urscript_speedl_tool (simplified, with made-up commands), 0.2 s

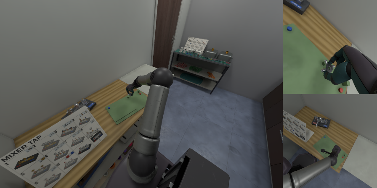R -108 651 692, -2 100 2, -80 -2 60, 10, tips 15 29 124, 15 63 125, 7 45 63, -10 43 56, -22 42 51. Base. Camera 756, 0 68 73, 100 0 0

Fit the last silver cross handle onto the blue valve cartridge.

speedl(in_tool([0.164, 0.156, -0.037, 0.02, 0.01, 0.27]), a=5)
rq_move(255)
set_thumb([0.000, 0.000, 0.000])
set_index([0.000, 0.000, 0.000])
set_middle([0.000, 0.000, 0.000])
set_ring([0.000, 0.000, 0.000])
set_little([0.000, 0.000, 0.000])
set_base([0.000, 0.000, 0.00])
